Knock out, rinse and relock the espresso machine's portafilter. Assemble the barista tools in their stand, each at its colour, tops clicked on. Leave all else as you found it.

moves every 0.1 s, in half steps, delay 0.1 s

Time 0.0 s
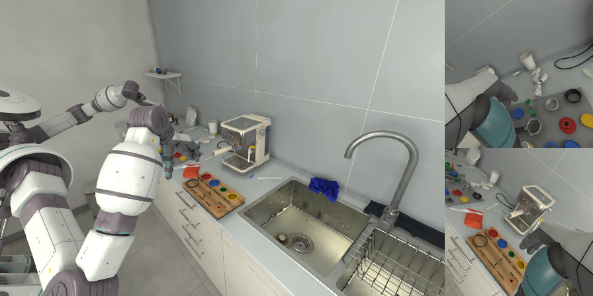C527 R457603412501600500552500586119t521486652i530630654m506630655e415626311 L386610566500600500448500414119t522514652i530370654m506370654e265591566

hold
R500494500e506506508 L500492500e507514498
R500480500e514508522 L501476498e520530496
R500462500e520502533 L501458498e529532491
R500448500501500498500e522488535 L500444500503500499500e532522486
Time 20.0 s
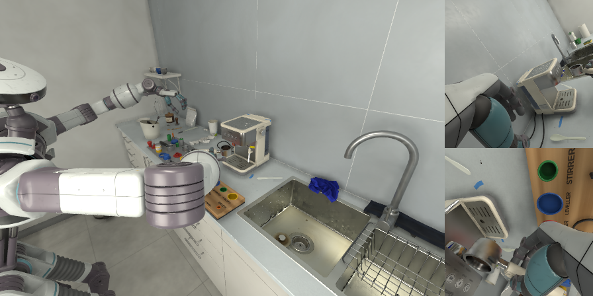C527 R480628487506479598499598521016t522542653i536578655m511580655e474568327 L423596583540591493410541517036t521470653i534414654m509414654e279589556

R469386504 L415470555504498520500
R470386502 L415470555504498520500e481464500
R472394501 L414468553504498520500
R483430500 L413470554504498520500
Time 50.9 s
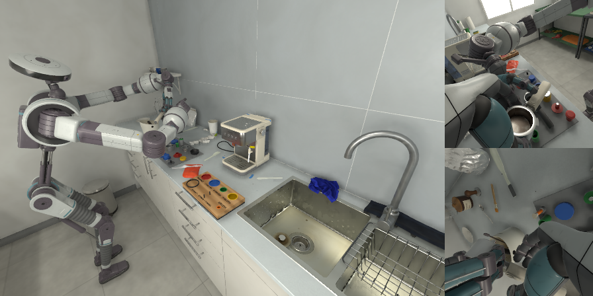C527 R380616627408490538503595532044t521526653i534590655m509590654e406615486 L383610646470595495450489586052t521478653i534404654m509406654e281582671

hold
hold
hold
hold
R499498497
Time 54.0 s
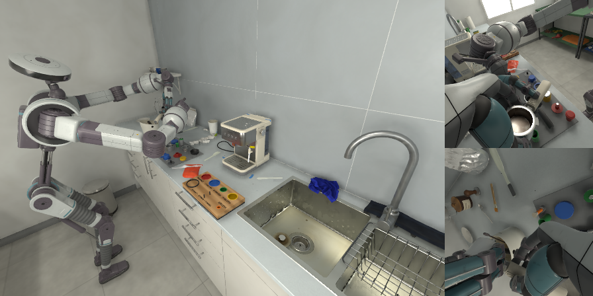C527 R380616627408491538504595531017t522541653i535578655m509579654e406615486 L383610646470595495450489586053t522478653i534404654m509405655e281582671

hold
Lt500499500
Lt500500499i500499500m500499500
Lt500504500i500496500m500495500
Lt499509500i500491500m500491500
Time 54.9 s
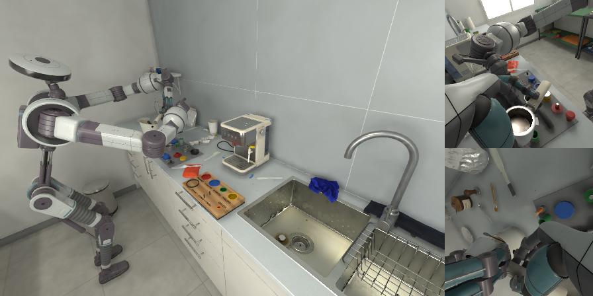C527 R380616627408491538503595531017t522541652i535578655m509579654e406615486 L383610646470595494450489586080t521491653i534390655m509391655e281582671

Lt500501500i500501500
Lm500501500
Li500502500
Rt506541480i495474490
hold
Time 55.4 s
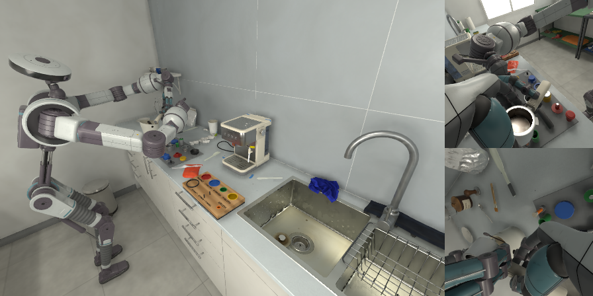C527 R380616627408491538503595531017t522541652i535578655m509579654e406615486 L383610646470595494450489586085t521494653i533389654m509389655e281582671

hold
Ri497472489
hold
hold
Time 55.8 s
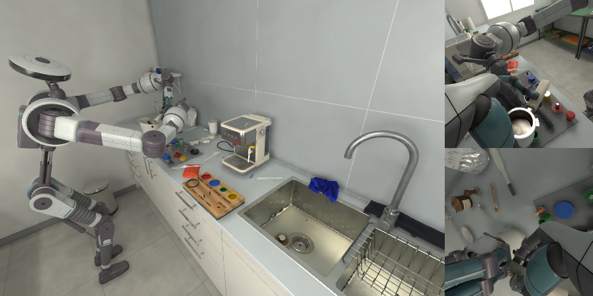C527 R380616627408491538503595531016t523542652i534579655m509579654e406615486 L383610646470595494450489586085t521494653i533389654m509389655e281582671

hold
L500494500
L504484499
Rt504539481 L510468501
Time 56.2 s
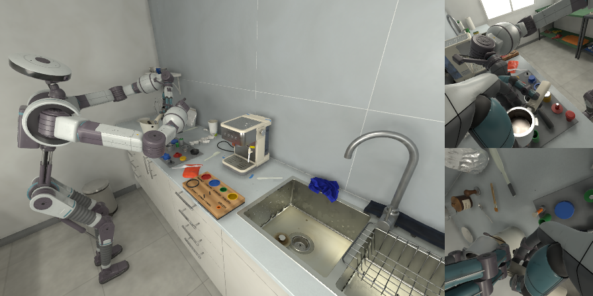C527 R380616627408491538503595531016t523542652i535579655m509579654e406615486 L383610646470595494450489586085t521494653i533389654m509389655e282582671

L515454501
L516442503501500498500
L514438503501498498500e514460490
L498444506500490494500
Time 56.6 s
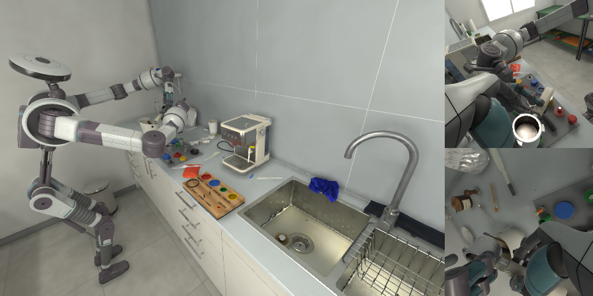C527 R380616627408491538503595531016t523542652i535579655m509579654e406615486 L386600647471596494450490586085t521494653i533389654m509389655e285577669

L473456510500480487500
L448466516501470479500
L430472520498462474500
L421476519497458471500
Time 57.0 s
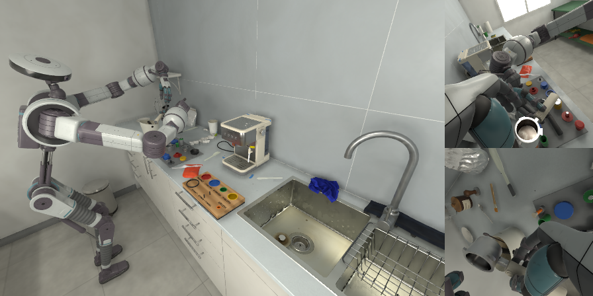C527 R380616626408491538503595531016t523542652i535579655m509579654e406615486 L381591648482598492436495577084t521494653i533389654m509389655e276574674

L420478517497458471500e340520546
L421478513497460471500e342514534
Ri494471488 L424480512497460471500
L423480513497458471500
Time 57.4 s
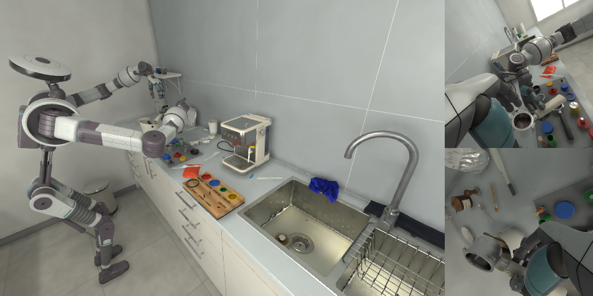C527 R380616627408491538503595531016t523542652i535579655m509579654e406615486 L366587652504599489417510555084t521494653i533389654m509389655e244577684

L423480513499458472500
L437486510499468478500
L467492503498484489500
R503500499
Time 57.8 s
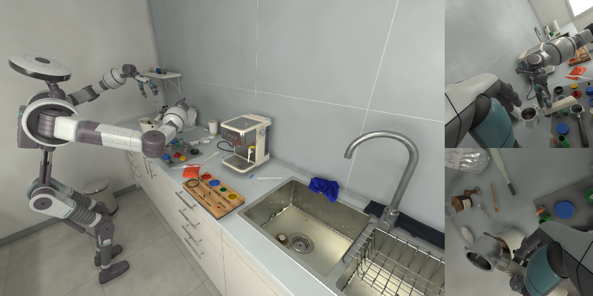C527 R379616627408491538503595531016t523542652i534579655m509579654e406615486 L353583654524597492409526532084t521494653i533389654m509389655e216580685

hold
hold
hold
hold
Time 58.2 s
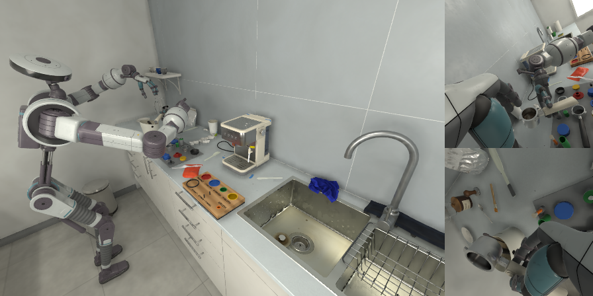C527 R380617627408491538503595531016t523542652i534579655m509579654e406615486 L354583654524597491409526532084t521494653i533389654m509389655e214580685

L494496500
hold
hold
hold
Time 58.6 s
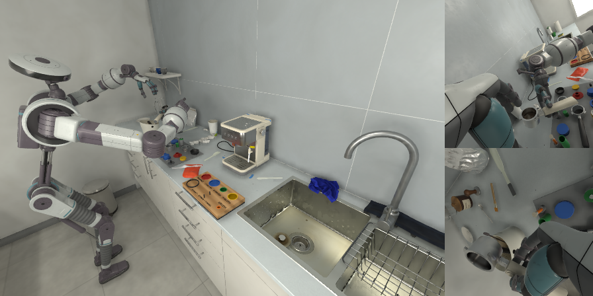C527 R380616627408491538503595531016t523542652i534579655m509579654e406615486 L353583654524597491409526532084t521494653i533389654m509389655e213580685

hold
Re503492497
Rt503539482e508474494
Re512454489
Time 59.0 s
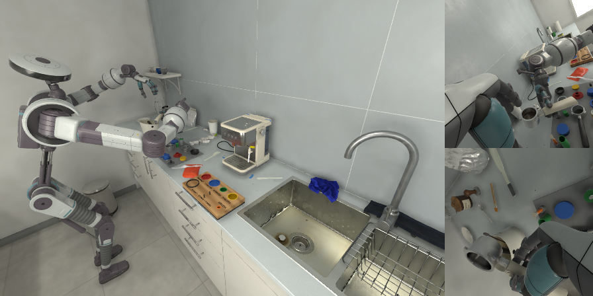C527 R380616627408491538503595531016t523542652i534579655m509579654e406615486 L353583654524597491409526532084t521494653i533389654m509389655e214580685

Re514442490
Re514440490
Re513442492
Re511440493
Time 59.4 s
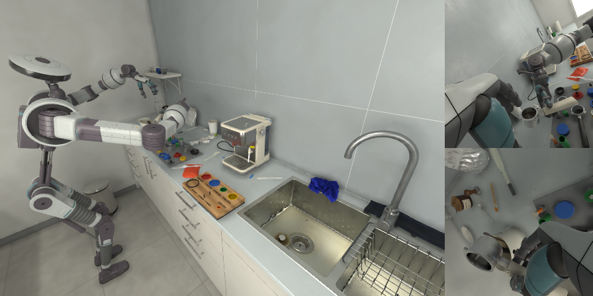C527 R380616627408490538503595531016t522542652i534579655m509579654e409604484 L353583654524597491409526532084t521494653i533389654m509389655e214580685

Re510440497
Re507440498
R501500498e506444500
Re504442499
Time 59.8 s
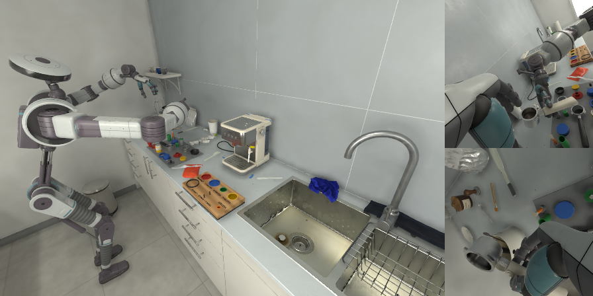C527 R379616627408490538503595531016t522542652i534579655m509579654e411593484 L353583654524597491409526532084t521494653i533389654m509389655e214580685

Re503442503
Re502442507
hold
R500500500e500480500
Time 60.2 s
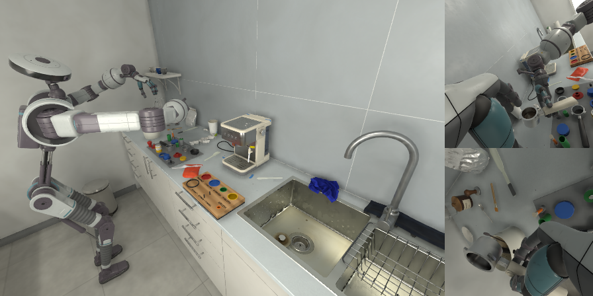C527 R379616627408490538503595531016t522542652i534579655m509579654e411581484 L353583654524597491409526532084t521494653i533389654m509389655e214580685

hold
hold
hold
hold
R495496483497518503500
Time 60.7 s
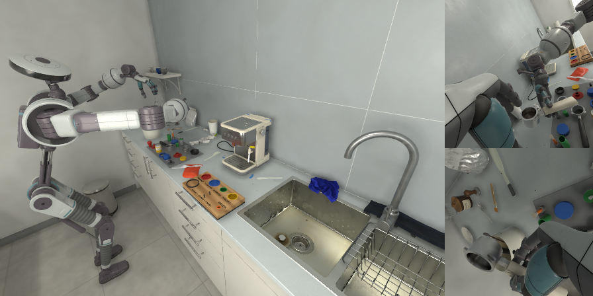C527 R380616627408490538503595531016t522542652i534579655m509579654e411578485 L353583654524597491409526532084t521494653i533389654m509389655e214580685

R490494469493536508500
R487490457492546510500
R484488456494546511500
R485490459493546508500t503538482i495470487e487456417
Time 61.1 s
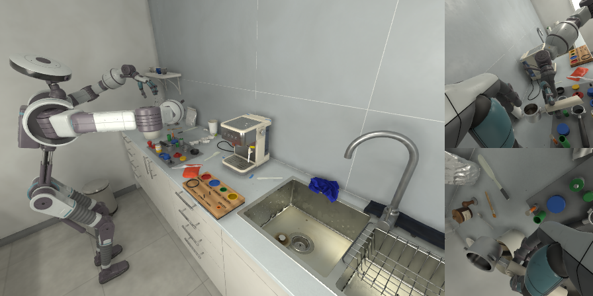C527 R378615623418488556504596527016t522542652i534579655m509579654e411576472 L353583654524597491409526532084t521494653i533389654m509389655e213580685

R485494463490546509500e485444429
R484492467490546509500e482432441
R482494466492544510500m500482492e481428457
R485488469495538507500
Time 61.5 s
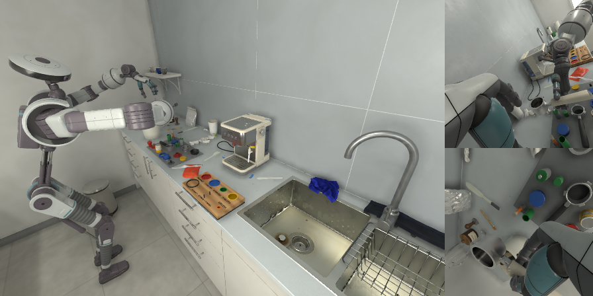C527 R376614616441487580505598520016t522542652i527580655m508577653e408566457 L353583654524597491409526532084t521494653i533389654m509389655e214580685

R488492475494530504500
R490494480494526504500
R493496485494522504500t502538482m499483492
R493496489497518503500
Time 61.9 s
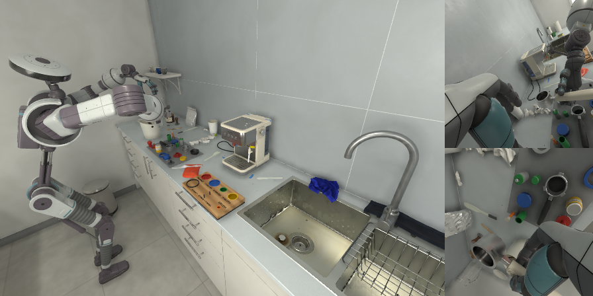C527 R374612611463487592504599516016t522542652i526580655m509577654e403547454 L353583654524597491409526532084t521494653i533389654m509389655e214580685

R494494492497514503500
R494494492499512504500e485450514
R497494490497512501500t501538482i503469487e488470511
R497498490497512501500
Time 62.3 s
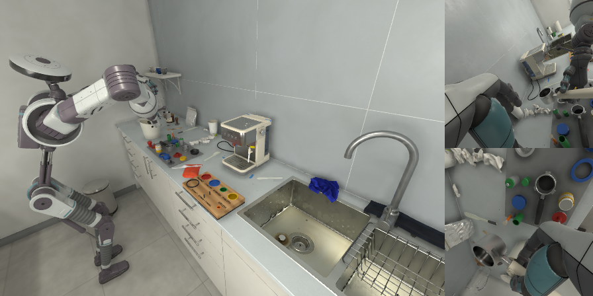C527 R373611609474487596502599514016t522542652i526580655m508577654e399533458 L353583654524597491409526532084t521494653i533389654m509389655e214580685

R495498490497512501500
R496498492497510501500i497472488e493484502
R497498497
hold
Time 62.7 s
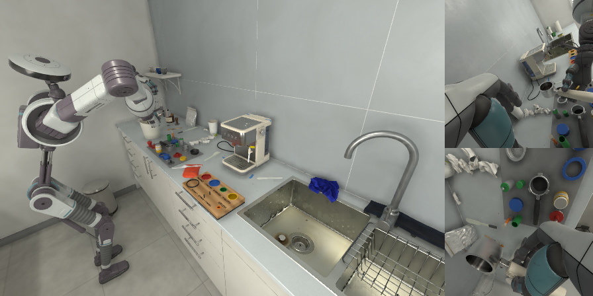C527 R373611607481489598501599512016t519542652i533577655m509579654e398528459 L353583654524597491409526532084t521494653i533389654m509389655e214580685

hold
hold
hold
B500499500
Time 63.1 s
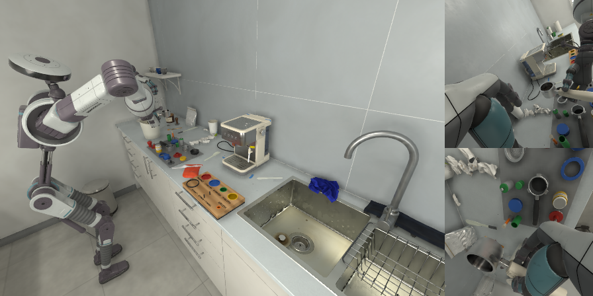C527 R373611607482489598501599511016t519542652i531578655m509579654e398529459 L353583654524597491409526532084t521494653i533389654m509389655e213580685

B501497499
B501495499
B501494499
B501493499
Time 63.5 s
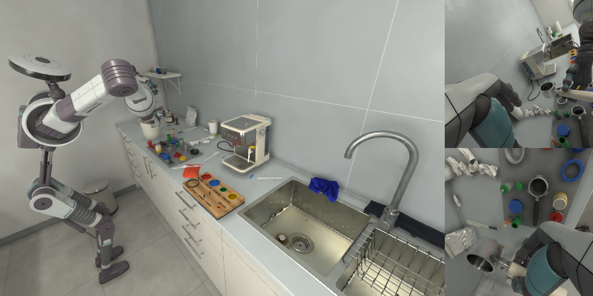C527 R374611606482489598501599511016t519542652i531578655m509579654e398529458 L354583653524597491409526532084t521494653i533389654m509389655e215580684

B502491498
Rt505538483m499480491 B502489497
B502487497
B503486497
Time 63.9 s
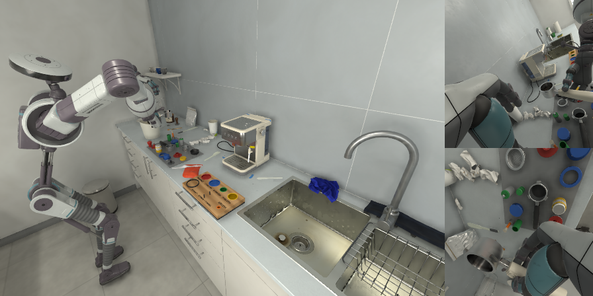C527 R377611603483489598502599511016t519542652i531578655m509579654e401529455 L358583650524597491409526533084t521494653i533389654m509389655e218580682

B503485497
B503483497
B503482496
B504480496
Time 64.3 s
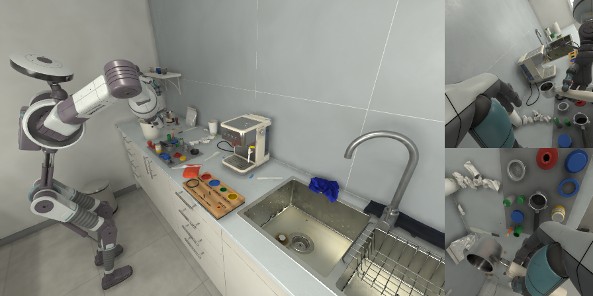C527 R383611597484489598502599511016t519542652i531578655m509579654e405529449 L364583645524597491409526533084t521494653i533389654m509389655e224580678

B504479495
B504477495
B505476495
Rt506538483 B505475495
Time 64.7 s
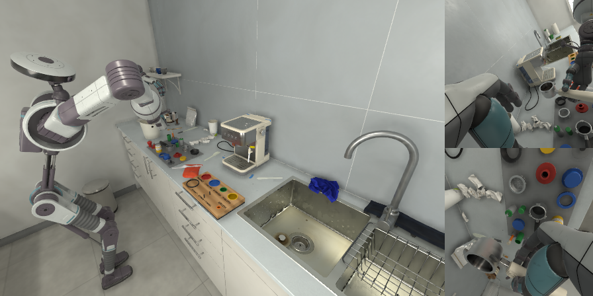C527 R391611590485489598502599511016t519542652i531578655m509579654e411529441 L373583637524597490410526535084t521494653i533389654m509389655e233580673

B505474495
B505472494
B506471494
B506470493
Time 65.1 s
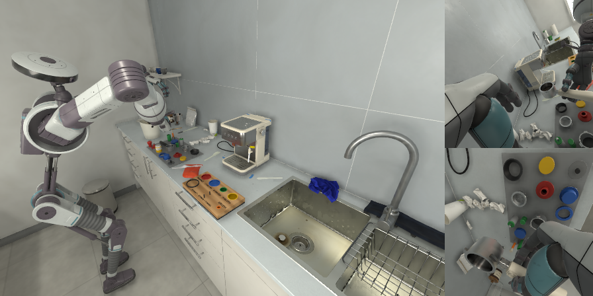C527 R401611580486489598502599511016t519542652i531578655m509578654e418529432 L383583628524597490410526536084t521494653i533389654m509389655e244580666

B506468493
B506467493
B506466493
B506466493
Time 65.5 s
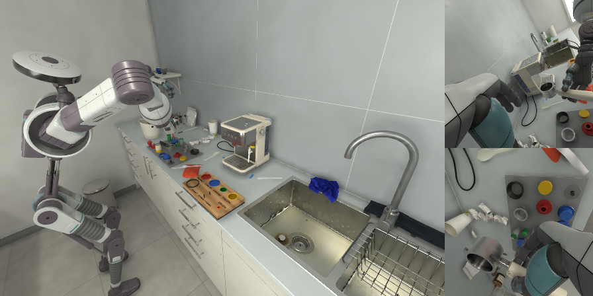C527 R412611568488489599502599511016t519542652i531578655m509578654e426529420 L395583617524597489411526538084t521494653i533389654m509389655e257580657

B506465493
B507464493
B507462492
B507461492
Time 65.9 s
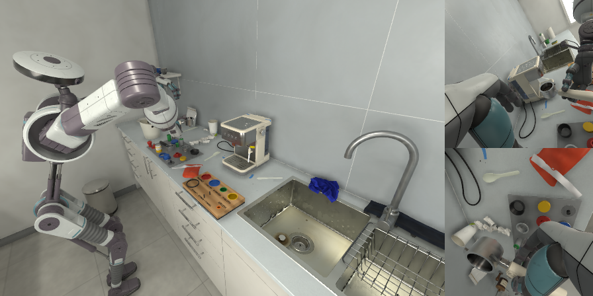C527 R424611555490489599502599511016t519542652i531578655m509578654e435529407 L408583604523597489412526540084t521494653i533389654m509389655e270580647

L501500498 B507461492
B508460492
B508460491
Rt507538483m498480490 B507459491
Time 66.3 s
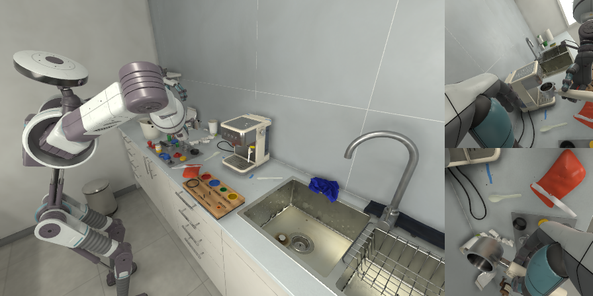C527 R438611540493489599503599511016t519542652i531578655m509578654e445529392 L423583589523597489413526542084t521494653i533389654m509389655e286580636

B507459491
B508458491
B508457491
B508457491
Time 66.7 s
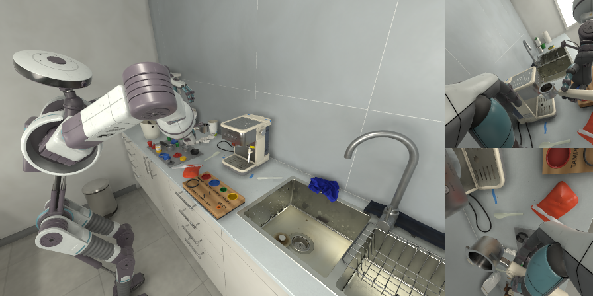C527 R451611524495489599503599511016t520541652i531578655m508578654e455529376 L438583573523597488414526544084t521494653i533389654m509389655e302580624

B508456491
Rm500481492 B508456491
B508456491
B508456491
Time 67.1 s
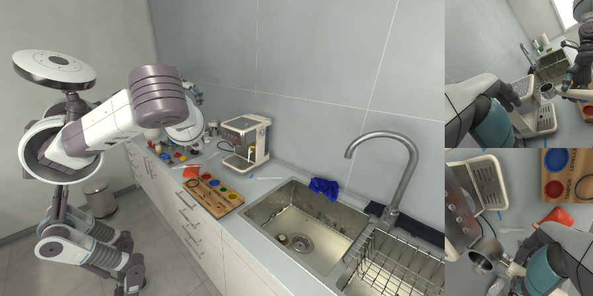C527 R465611507498489599503599511016t521541652i531578655m509578654e465529358 L453583557522597487415526546084t521494653i533389654m509389655e318580610

B508456491
B508456491
B508456490
B508456490
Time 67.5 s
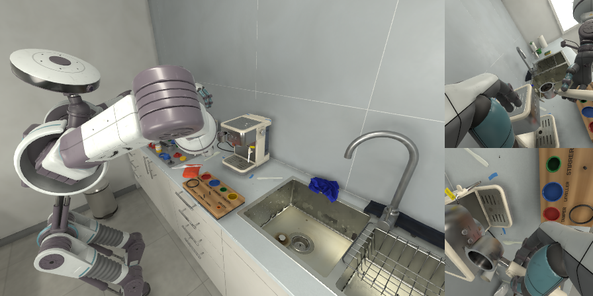C527 R479611489500489599503599511016t521541652i531578655m509578654e474529341 L468583539522597487416526548084t521494653i533389654m509389655e334580597

B508456491
B508456491
B508457491
B508457491
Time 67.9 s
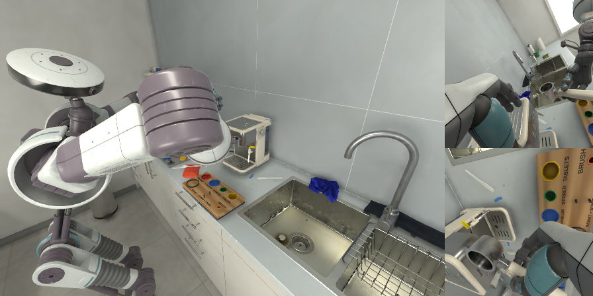C527 R492611471503489599504599511016t521541652i531578655m509578654e483529323 L482583521522597486418526551084t521494653i533389654m509389655e351580582

B508457491
B508457491
B508458491
B508459491
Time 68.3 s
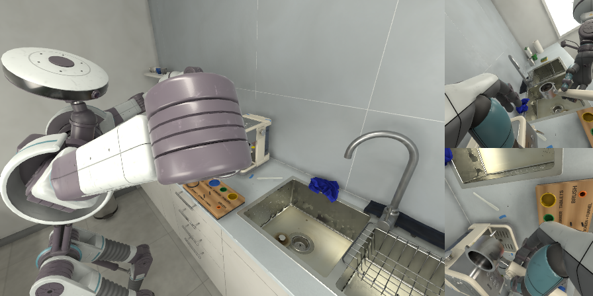C527 R504611453506489599504599511016t521541652i531578655m509578654e492529305 L496583503521597486419526553084t521494653i533389654m509389655e366580568

Rt505538483m498481490 B508460491
B507460492
B507460492
B507461492
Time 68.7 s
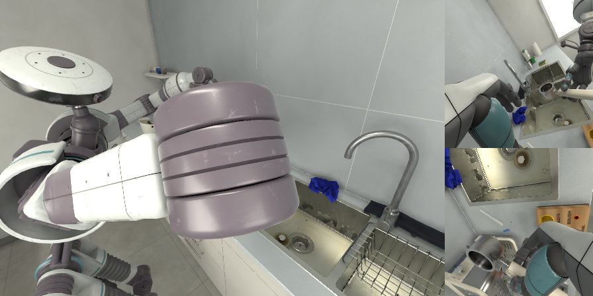C527 R516611436508489599504599511016t521541652i531578655m509577654e499529288 L508583486521597485420526555084t521494653i533389654m509389655e380580554

B507462492
B507463492
B507464492
B507465493
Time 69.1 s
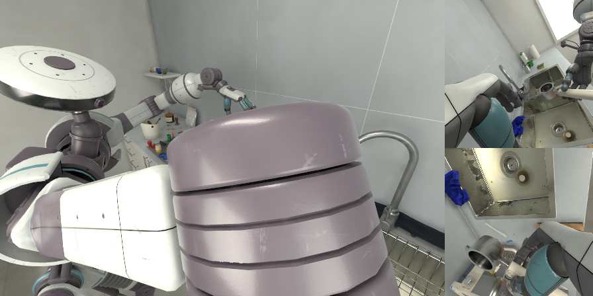C527 R526611419510489599504599511016t521541652i531578655m508577654e506529272 L520583470521597485422526556084t521494653i533389654m509389655e393580540

B506466493
B506467493
B506468493
B506469494
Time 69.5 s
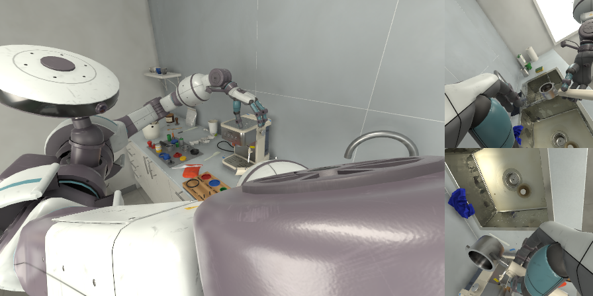C527 R534611404512489599505599510016t521541652i531578655m508577654e512529257 L529583455520597484423526558084t521494653i533389654m509389655e404580528

B505470494
B505471494
B505473494
B505474494
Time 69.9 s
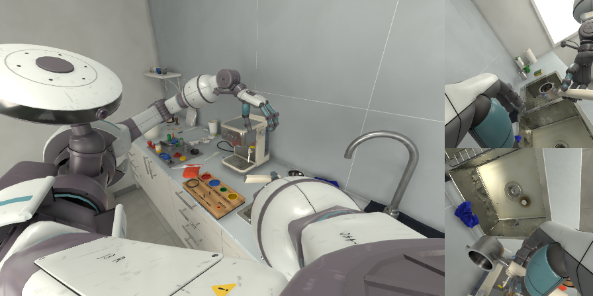C527 R541611391514489598505599510016t521541652i531578655m508577654e517529244 L537583442520597484424526559084t521494653i533389654m509389655e414580517

B505475495
Rt504538483m499482491 B505477495
B504478496
B504480495
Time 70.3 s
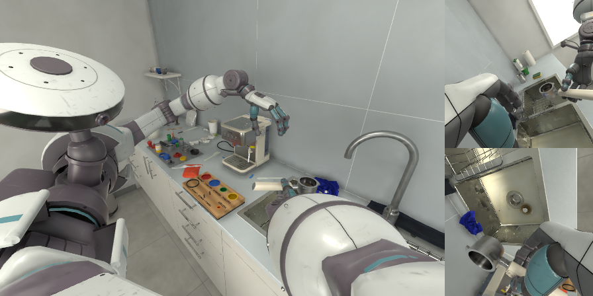C527 R547611380516489598505599510016t521541652i531578655m508577654e521529233 L544583431520597484425526560084t521494653i533389654m509389655e422580507

B503481496
B503482496
B503483497
B503485497
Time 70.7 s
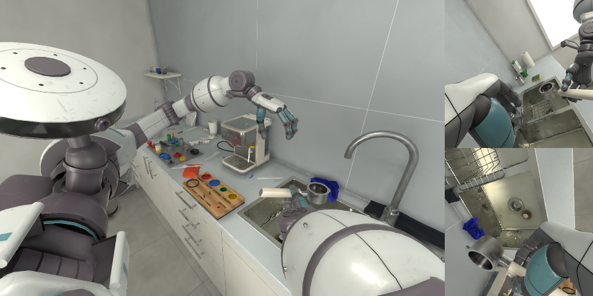C527 R552611372517489598505599510016t521541652i531578655m508577654e523529225 L549583423520597483425526561084t521494653i533389654m509389655e428580500

B503487497
B502489498
B502490498
B502492498
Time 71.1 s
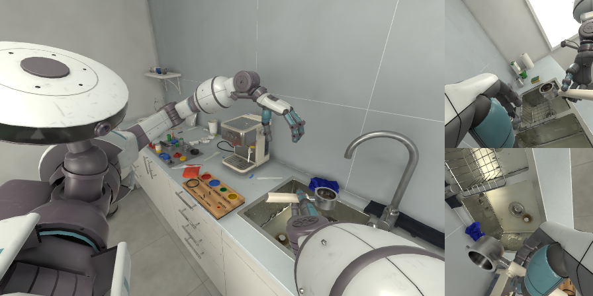C527 R555611366517489598505599510016t521541652i531578655m508577654e525529219 L552583417519597483426526562084t521494653i533389654m509389655e432580495

B501493498
B501495499
B501496500
hold
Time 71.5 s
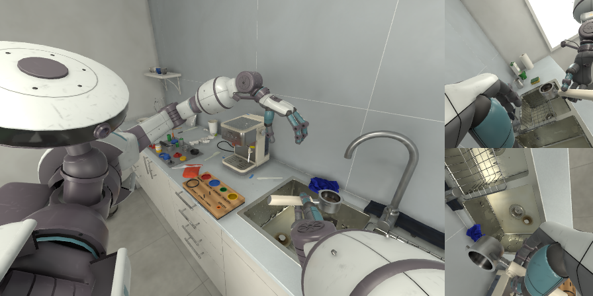C527 R556611363518489598505599510016t521541652i531578655m508577654e526529216 L554583414519597483426526562084t521494653i533389654m509389655e434580492

hold
hold
hold
hold
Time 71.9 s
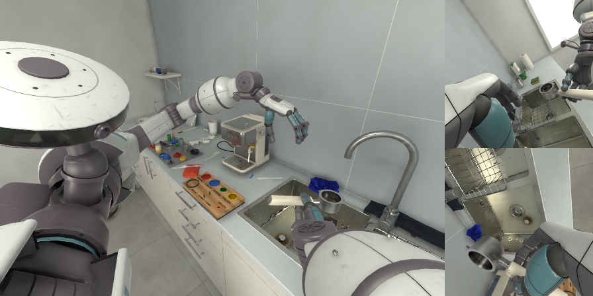C527 R556611363518489598505599510016t521541652i531578655m508577654e527529215 L554583414519597483426526562084t521494653i533389654m509389655e435580492

hold
R522524533502502501500 Lt500498500i500502500m500501500
R543546566504506501500 L505502498t500495500i500505500m500505500
R555564585505508504500 L537522490506500496500t500491500i500508500m500508500
R557562586505508504500 L574540481513500494500t500489500i500510500m500510500
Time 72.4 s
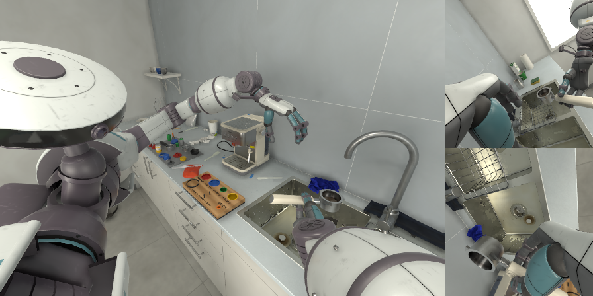C527 R560615369519488597505599511016t521541652i531578655m509577654e533533222 L554583413520597483426526562081t521493653i533391654m509391655e435580492

R558562584505508504500 L591550470517500493500t500489500i500511500m500511500
R557560579506508502500 L593546465518500491500t500490500i500511500m500511500
R553560580506508502500 L588546465517500489500t500491500i500511500m500511500e572506470
R550560581504508501500 L588546467517500487500t500491500i500511500m500511500e571504467
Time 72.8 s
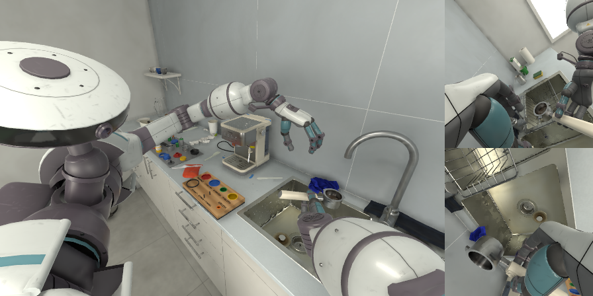C527 R573628386525485596503599515016t521541652i531578655m509577654e545548238 L571592409523597493427522565055t521480653i533405655m509404655e449582487

R551560584504508501500 L586546471517500487500t500491500i500511500m500511500e569506465
R551564579503508503500 L589550470517498489500t500491500i500505500m500505500e571510461
R549570572503508503500 L591550470517498489500t500497500i500504500m500504500e570512459
R544574562504506501500 L592548466517500489500t500497500e571512455
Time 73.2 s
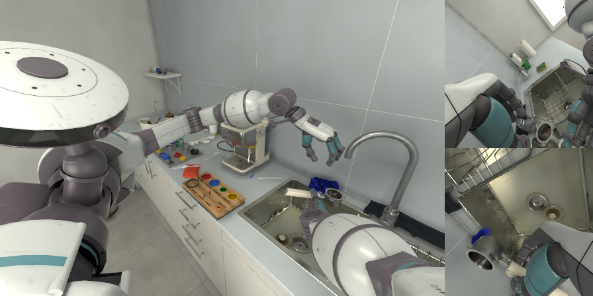C527 R584641402530483594502598517016t521541652i531578655m509577654e553563253 L589601404530595504429520567032t521469653i533417655m509417655e464583480

R539584552504506501500 L590548468518500490500t500498499m500503499e570512452
R534592542 L590548468518500490500t501488497i499507498m500507497e569512448
R529598533 L590546468517500487500t500499500i501500500m501500500e565512447
R527606526 L590546468517500487500t500495499i500503499m500502499
